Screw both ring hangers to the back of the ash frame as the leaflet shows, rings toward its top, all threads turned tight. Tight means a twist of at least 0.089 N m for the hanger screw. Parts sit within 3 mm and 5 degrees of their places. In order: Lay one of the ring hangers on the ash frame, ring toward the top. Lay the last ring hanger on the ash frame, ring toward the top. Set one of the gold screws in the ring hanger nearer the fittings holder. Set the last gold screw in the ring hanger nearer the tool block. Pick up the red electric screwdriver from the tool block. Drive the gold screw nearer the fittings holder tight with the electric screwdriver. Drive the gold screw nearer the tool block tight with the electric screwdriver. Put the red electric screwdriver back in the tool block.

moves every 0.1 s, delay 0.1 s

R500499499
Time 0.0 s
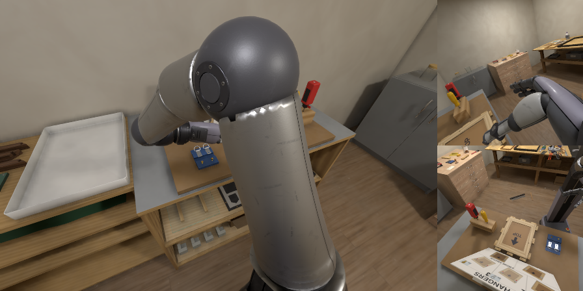C543 R502570349548539579586497449080t513490603i518589604m503590605r489590602e504513288 E458543

B501497498
B504490494
R500500500 B508480489
B511469483
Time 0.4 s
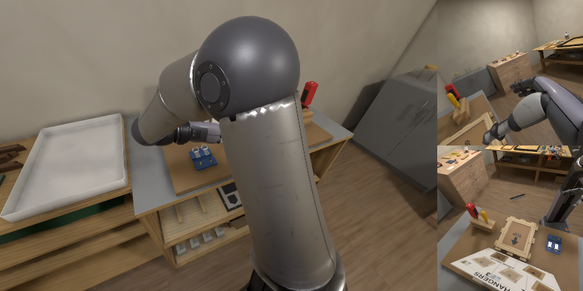C543 R502570349548538579586497449080t513490603i518589604m503590605r489590602e505513289 E458543

B514459478
B517452474
B519446470
B521441467
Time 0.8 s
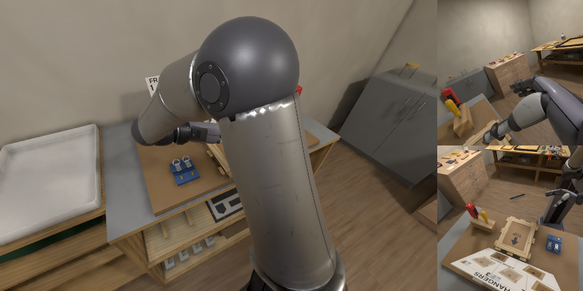C543 R502570349548539579586497449080t513490603i518589604m503590605r489590602e504513288 E458543

B522437466
B522436465
B521437465
B520439466
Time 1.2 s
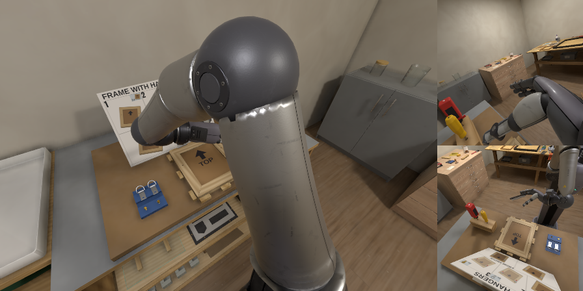C543 R502571349548539579586497449080t513490603i518589604m503590605r489590602e504513287 E458543

B520443468
B518448472
B516456476
B513464480
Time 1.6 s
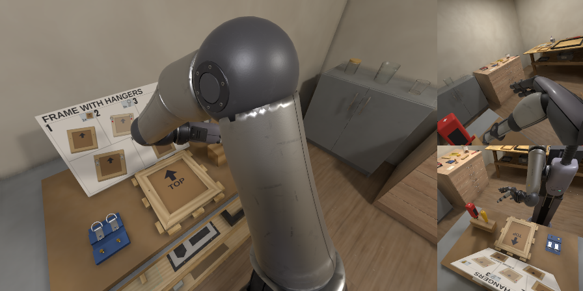C543 R502571349548539579586497449080t513490603i518589604m503590605r489590602e503512287 E458543

B510473484
B506483490
hold
hold
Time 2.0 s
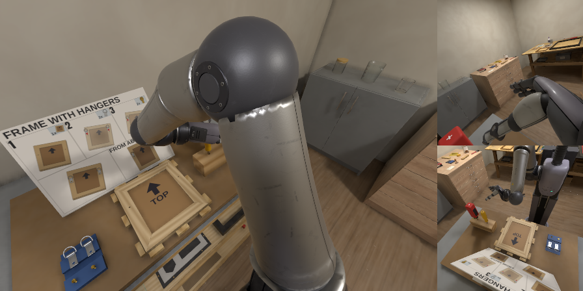C543 R501571348548539579586497449080t513490603i518589604m503590605r489590602e503512286 E458543

hold
hold
hold
hold
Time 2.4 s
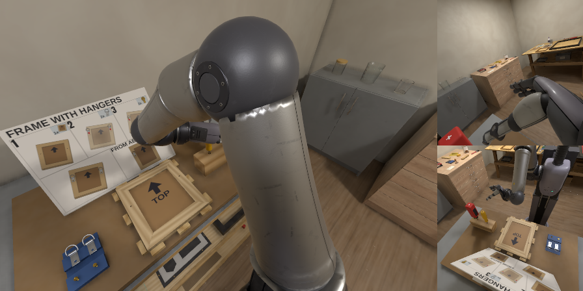C543 R502570349548539579586497449080t513490603i518589604m503590605r489590602e504513288 E458543

hold
hold
E502501
E519506
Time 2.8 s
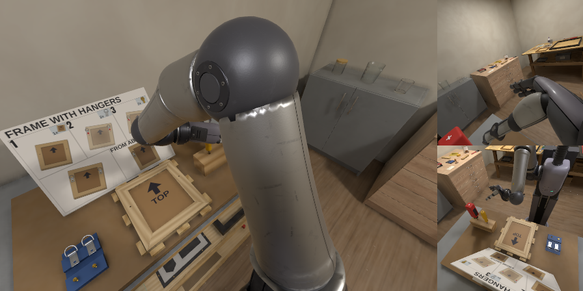C543 R502570349548539579586497449080t513490603i518589604m503590605r489590602e504513288 E458543

E548514
E579523
E598529
E596528
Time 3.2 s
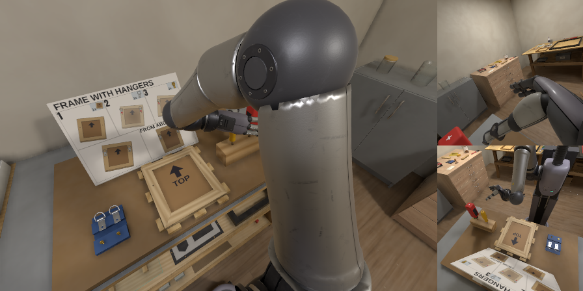C548 R534569345567539563569497428080t513490603i518589604m503590605r489590602e520511285 E473548

E573521
hold
hold
hold
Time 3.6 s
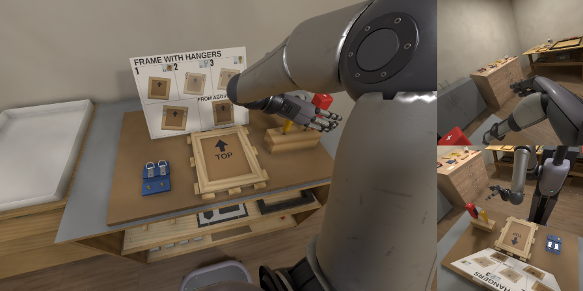C552 R562567334581539545549497413080t513490603i518589604m503590605r489590602e533509279 E488552

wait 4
Rm500499500
Ri498500500m500487500r500493501
Ri497500500m500460488r500468497
Ri496500500m501454471r501447475
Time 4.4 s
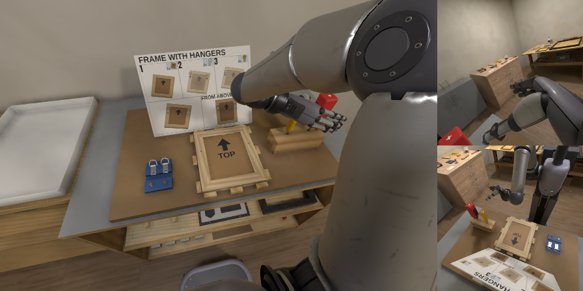C552 R562567333581539544549497413080t513490603i517589604m503580605r489585603e533509279 E488552

Ri497500500m502466461r502456458
Rm502486470r501479463
Rr501496480
hold
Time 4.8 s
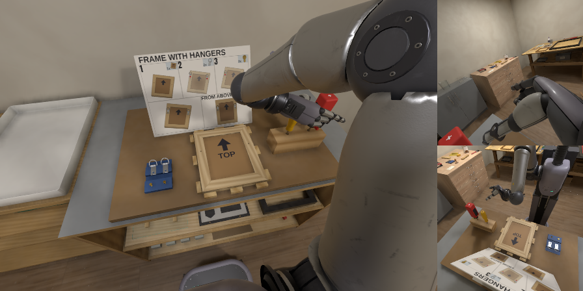C552 R562567333581539544549497413061t513490603i513589604m505537565r491534562e533509279 E488552

Rr500500495
R499500499
R496505499501500503500
R490514499502501508500e499501502
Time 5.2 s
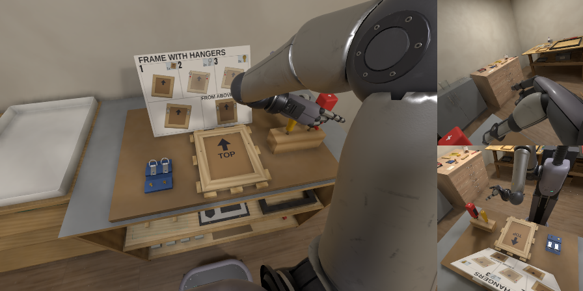C552 R562567333581539544549497413061t513489603i513589604m506537563r491533556e533509279 E488552

R481526498503502515500e497502504
R470538497504504522500e495503505
R458549494505506529500e494505506
R445557492507509535500e494506507
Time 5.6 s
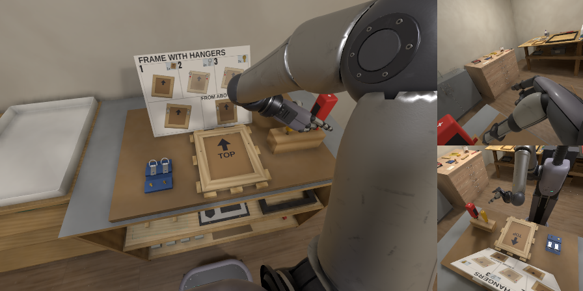C552 R556577333574551543546508412061t513489603i513589604m506537563r491533556e532511281 E488552

R430561489508513541500e493507509
R415562486509518545500e492507510
R401558483509524548500e492508511
R389550482508530549500e492509511
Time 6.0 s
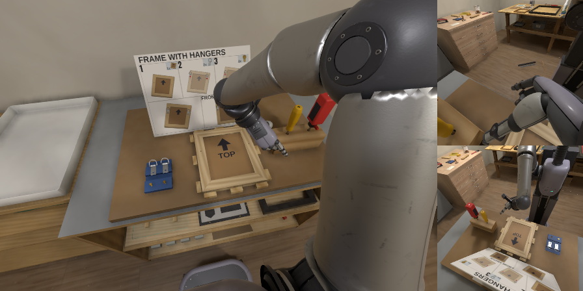C552 R532598329552576540523532408061t513489603i513589604m506537563r491533556e529513284 E488552

R382539482506535548500e492510511
R379526484504540547500e492510511
R382514487501544544500e493510511
R389503491498546540500e493510511
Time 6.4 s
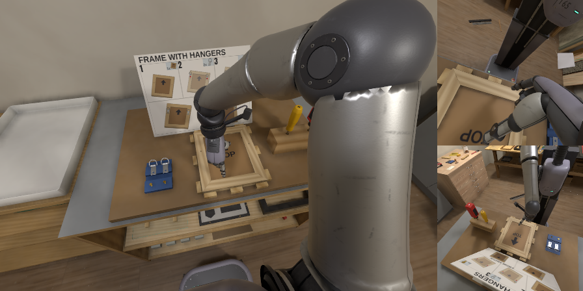C552 R494611323520593532467537413061t513489603i513589604m506537563r491533556e525516287 E488552

R400495496495546536500e494510510
R413490500492545531500e495510510
R427487503491542526500e496509509
R441488504490537521500e496508508
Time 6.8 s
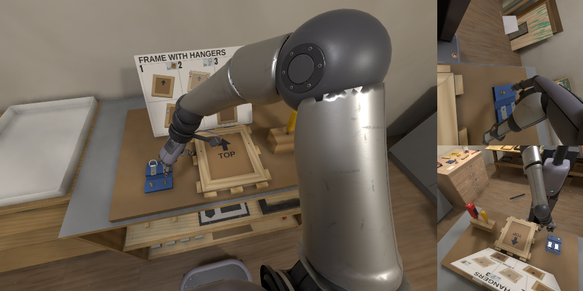C552 R461610322497597522419511442061t513489603i513589604m506537563r491533556e523519290 E488552

R455489505491532516500
R467491505492525512500
R479493504494517508500
R488496502496510505500
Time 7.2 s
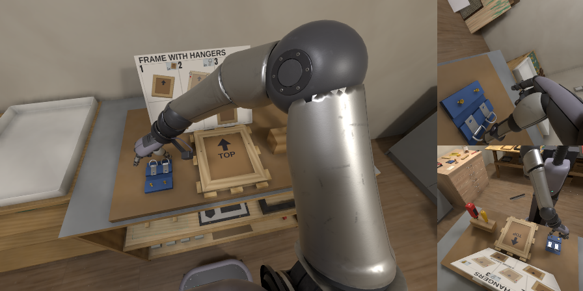C552 R446607323486598515404491473061t513489603i513589604m506537563r491533556e522521292 E488552

hold
hold
R499499499500500500500
R500499499
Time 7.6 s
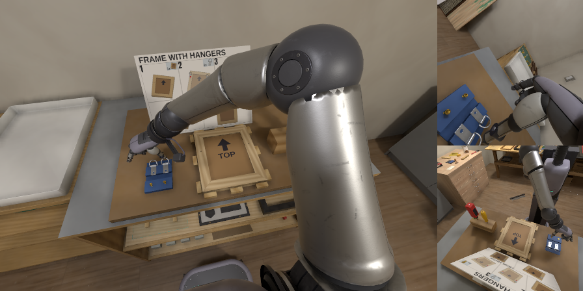C552 R444607323484598513403487479061t513489603i513589604m506537563r491533556e522522293 E488552

hold
R500500500t500505501i500496501
R499502500500500499500t500509500i499490498
R498505501499500499500t500512495i500487493
R497509503498500498500t500513488i500486486
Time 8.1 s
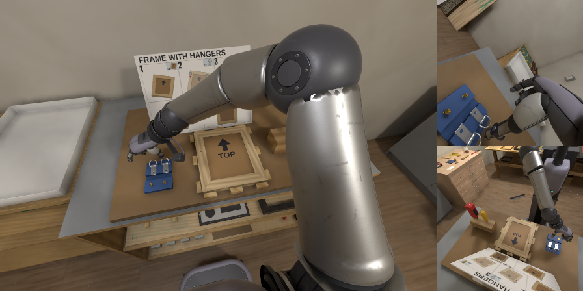C552 R444607324485598513403488479045t513499603i513577602m506537563r491533556e521522293 E488552

R495514505497500497500t500511487i500489489
R494518507497500495500t501511491i501490494
R493521508496500495500t501511496i501490499
R493523508495500494500i501495500
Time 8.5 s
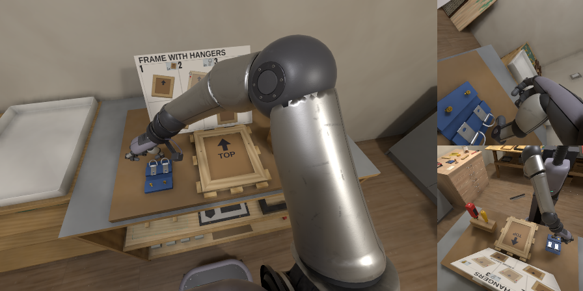C552 R443613326489599510403491479023t514514591i514563591m506537563r491533556e516526294 E488552

R493524507495500494500t500503500i501495500e475519503
R494525506495500494500e475520503
R495525505496500495500i500497500
R496522504496501495500t500502500
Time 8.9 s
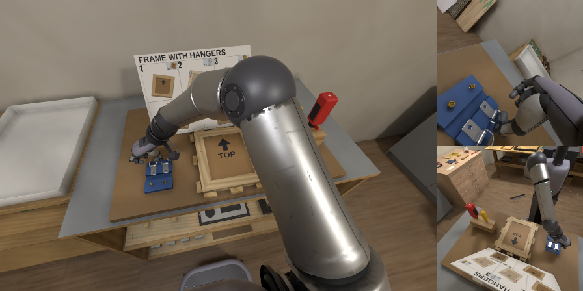C552 R441621328496600504402496480017t514517591i514558591m506537563r491533556e509532296 E488552

R497519503497501496500t501504500
R498514501497500497500t500502500
R499509500498500498500t500504499i501495499m500500499r500500499
R500505499t500502500i500499500r501500500
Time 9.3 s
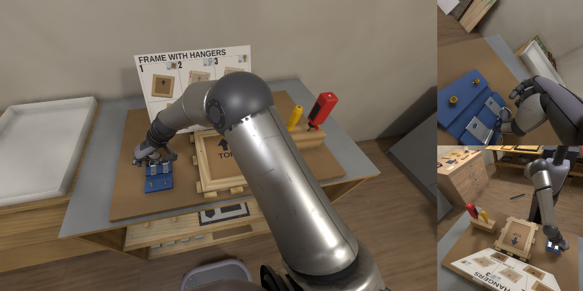C552 R440626329499600500402499480013t514521590i514556591m506537562r491533555e505536297 E488552

Rt500504499i500497499r500500499
Rt500500501i499502500r500501500
Rt500499500m500500501
Rr500500501
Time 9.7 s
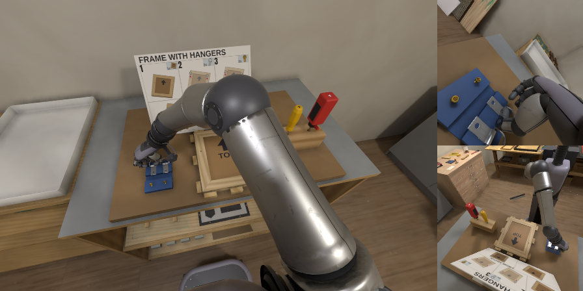C552 R440627329500600500402500480011t514522591i514556591m506537562r492534555e505537297 E488552

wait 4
R500499499
hold
hold
hold
R499501500
R499504501
R500506501
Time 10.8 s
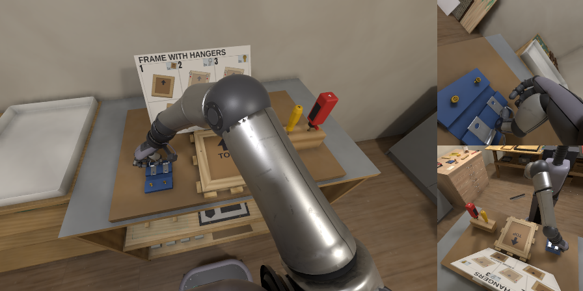C552 R440627329500600500402500480012t514522590i514557591m506537563r492534556e505537297 E488552

R500507501
R500507500
R500507500
R500507500
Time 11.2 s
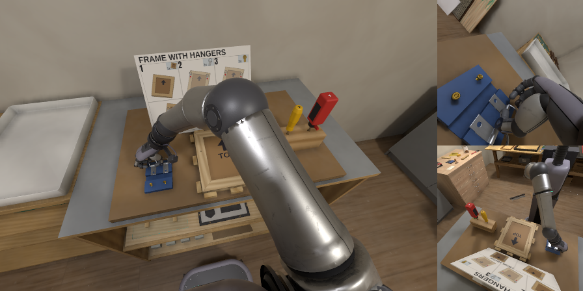C552 R440630329500600500402500480012t514522590i514557591m506537563r492534556e504539298 E488552

R500507500
R500507500
R500507499
R500507499
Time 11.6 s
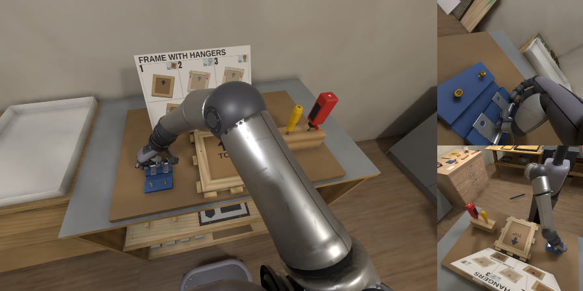C552 R440632329500600500402500480012t514522590i514557591m506537563r492534556e504541299 E488552

R500507499
R500499499i500501501
Rt500500501
hold
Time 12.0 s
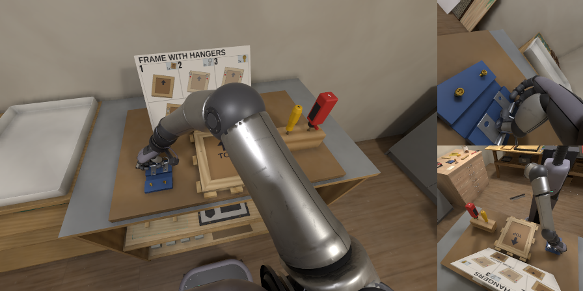C552 R440632330500600500402500480012t514522590i514557591m506537563r492534556e504541299 E488552

hold
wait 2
Rt501504500i500497501
Rt500505500i500495501
R500501499i500495500
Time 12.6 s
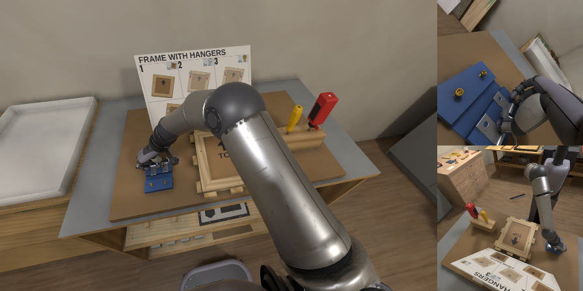C552 R440632329500600500402500480008t515524591i514554592m506537563r492534556e504541299 E488552

Ri501495500
R500502500t500502500i500495500
Rt500499499i500498499m500500499r500500499
Rt501502498i501496498m500500497r500500497
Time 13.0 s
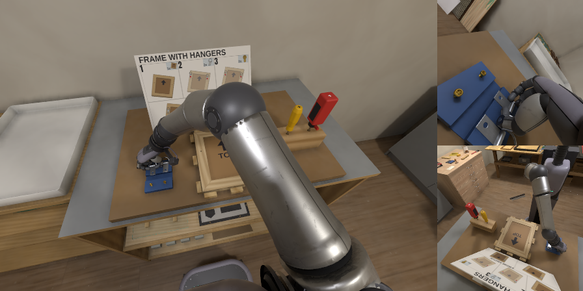C552 R440632330500600500402500480006t514525591i515551592m506537563r492534556e504541299 E488552

Ri501497498
Rt501504499i501496499m500500497r500500497
Rm500500497
Rr500500498
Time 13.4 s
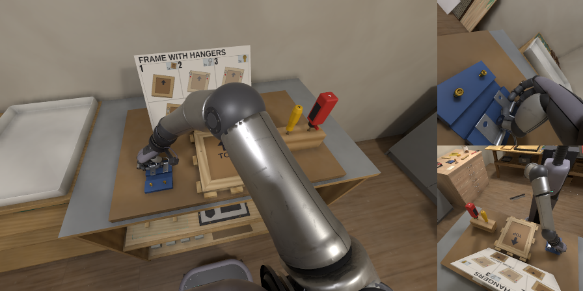C552 R440632330500600500402500480006t515525590i515551591m506537559r492534552e504541299 E488552

R500501499m500500497r500500498
hold
R500498500t500504498m500500498r500501498
R500496499
R501490499
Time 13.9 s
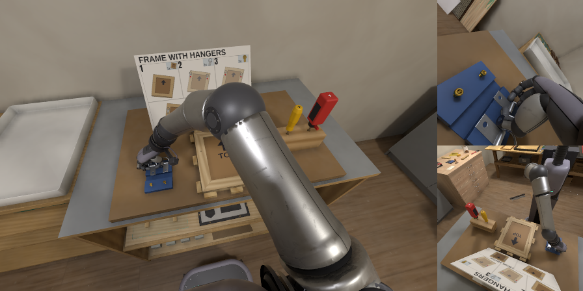C552 R440632329500600500402500480006t515525590i515551592m506537555r492535549e504541299 E488552

R500482499
R504475501
R511471505
R523474512
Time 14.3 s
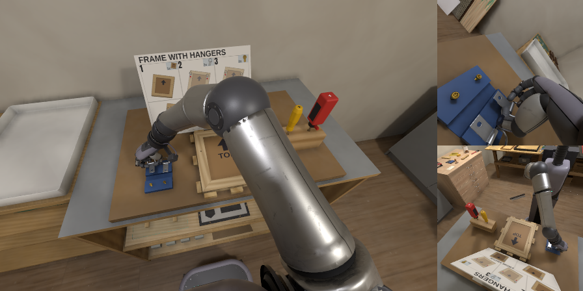C552 R441625330500600500402500480006t514525590i515551592m506537555r492535549e506536297 E488552

R537483520
R548492525
R554499529e531498511
R557501530e531500511
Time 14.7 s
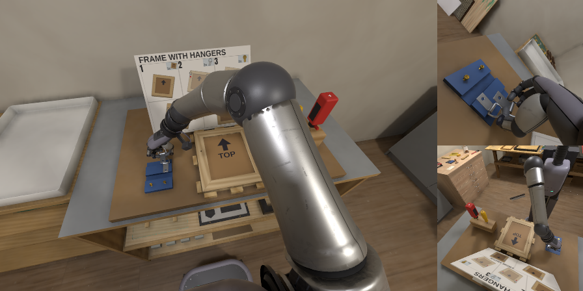C552 R455621337500600500402500480006t514525590i515551592m506537555r492535549e515533299 E488552

R558502530
R555502529501500499500
R549502525
R539501520
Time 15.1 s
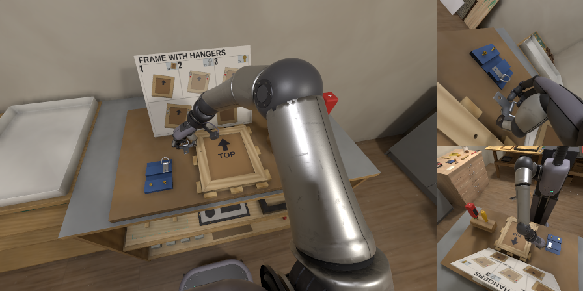C552 R473622347500600500402500480006t514525590i515551592m506537555r492535549e524535303 E488552

R528500514
R518500509
R509500505500501500500
hold
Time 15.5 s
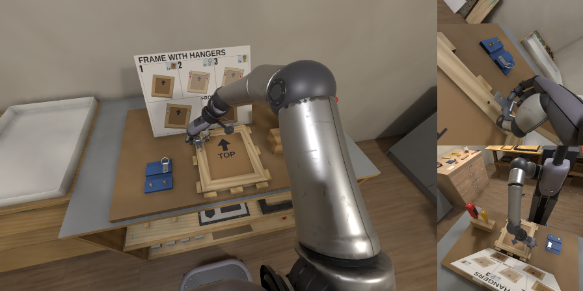C552 R480623351500600500402500481006t514525590i515551592m506537555r492535549e528536304 E488552

hold
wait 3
R499502498500502500500
R499506497500503500500
R499512497500504500500
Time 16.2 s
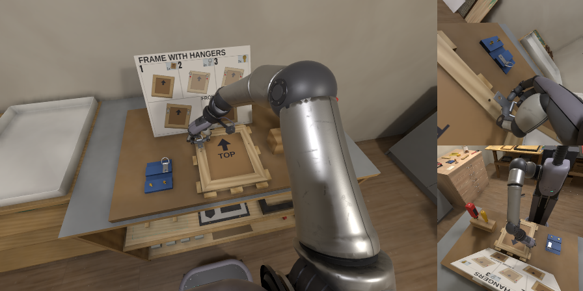C552 R481623351500600500402500482006t514525590i515551592m506537555r492535549e529536304 E488552

R500517497500504500500t501503499i500495497m500501499r500501499
R500517498
R500513499
R499508499
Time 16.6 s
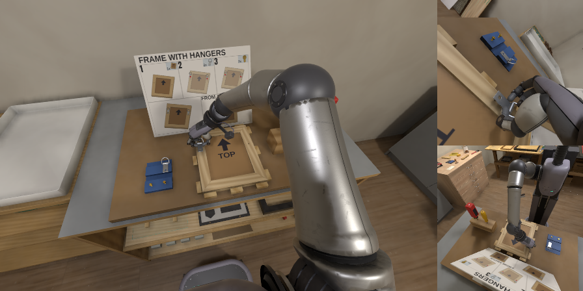C552 R481628351500600500401500486007t515525591i515551591m506538554r492536548e529539306 E488552

hold
hold
hold
R499500499501499500500
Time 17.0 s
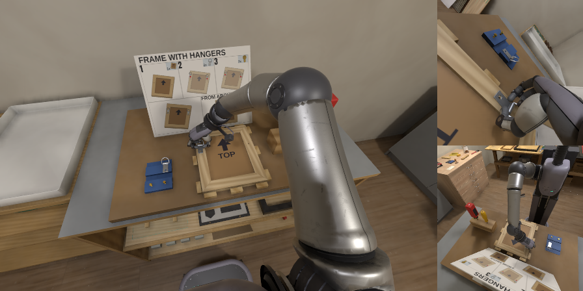C552 R481630351500600500401500486007t515525591i515551591m506538554r492536548e529539306 E488552

R499500499501497500500
R499499499500494500500
R499499499500491500500
R499499499500492500500
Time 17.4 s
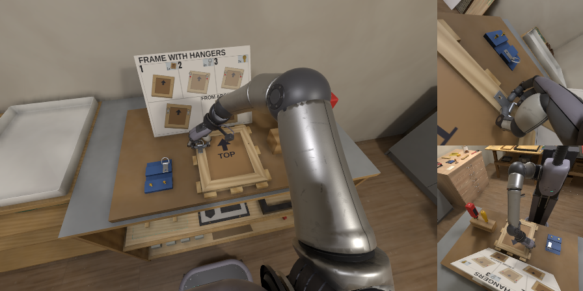C552 R480630351500600500402500481007t515525591i515551591m506538554r492536548e529540307 E488552

R499499498500493500500
hold
hold
hold
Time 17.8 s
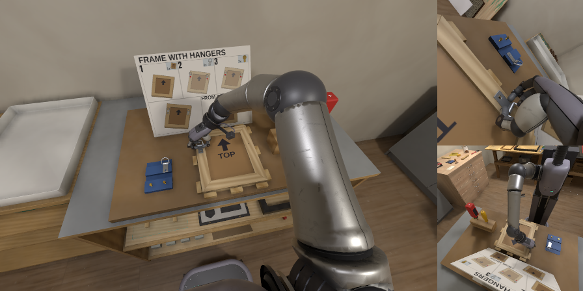C552 R480630351500600500403500475007t515525591i515551591m506538554r492536548e528541307 E488552

hold
Rt500502499i501498499
Rt500500499i500499500
Rt500498500i500502500
Rt500497501i500503500
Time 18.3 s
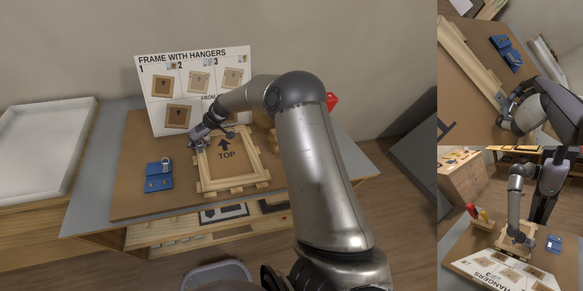C552 R480630351500600500403500475008t515524590i515551591m506538554r492536548e528541307 E488552

Rt499497500i499506500m500500501r500500501
Rm500499504r500499504
Rm500499504
Rm500500505r500499504
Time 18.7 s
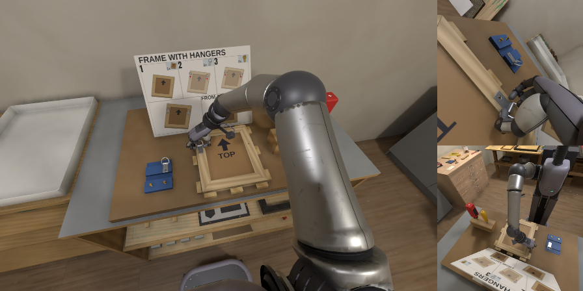C552 R480630351500600500403500475013t515521590i514557591m506537557r492535551e528541307 E488552

R499497499t500501500m500500504r500499503
R499493499r500499503
R497485498502500501500m500500502e498488494
R494476495504501502500
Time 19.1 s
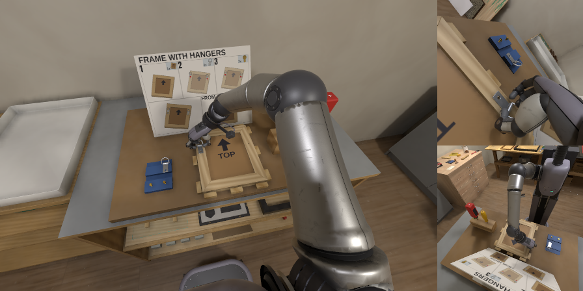C552 R480628351499600501403500475012t514522590i514557591m506537561r492534555e528540306 E488552

R489473491507501505500
R483475486512501509500
R476482481515502511500
R469488477517503513500
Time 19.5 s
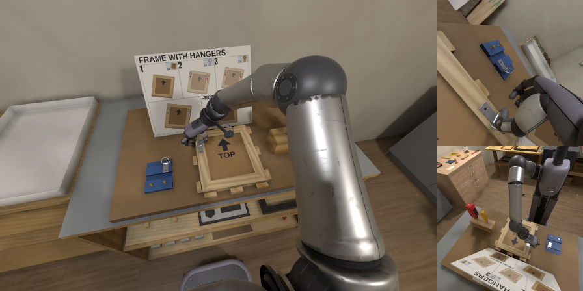C552 R475620348492599512403495476012t514522590i514557591m506537562r492534555e532532302 E488552

R461493473513503510500
R454496470505503504500
R453500471495503497500
R456503475487503491500
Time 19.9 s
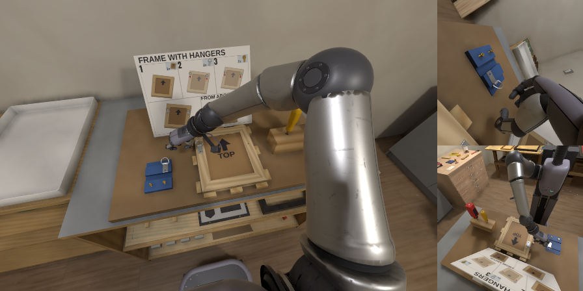C552 R461619339486597520403490479012t514522590i514557591m506537562r492534555e532530301 E488552

R463508480484503489500e438499486
R471513484485502489500
R479516488488502491500
R487517492492501495500
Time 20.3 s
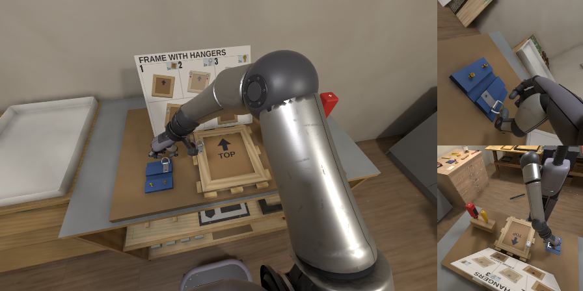C552 R452622333498600504402498482012t514522590i514557591m506537562r492534555e514531298 E488552

R494513496
R497508498498500499500
R499503499
hold
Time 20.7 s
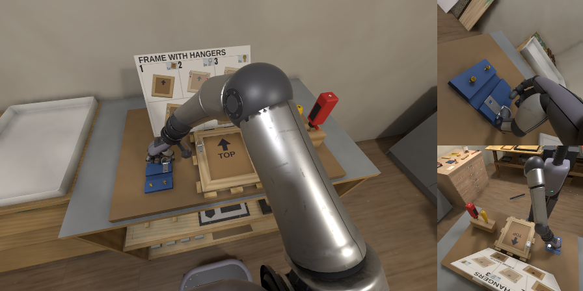C552 R450626332500600500401500483012t514522590i514557591m506537562r492534555e511534298 E488552

hold
R501503499
R502508499500501500500
R502513498
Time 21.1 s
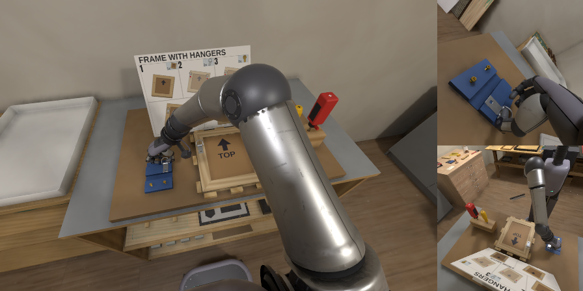C552 R450627332500600500401500483012t514522590i514557591m506537562r492534555e511534299 E488552

R502515498
R501514499
R500510499
hold
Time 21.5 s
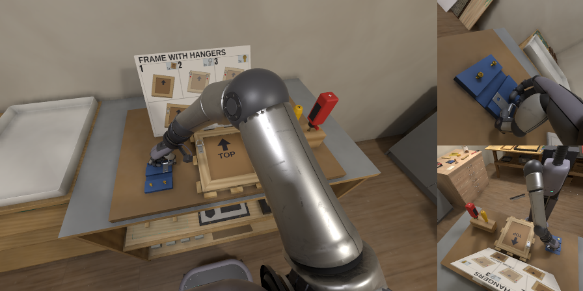C552 R451632332500600500401500484012t514522590i514557591m506537562r492534555e511537300 E488552

hold
R500500499
R500500499
hold
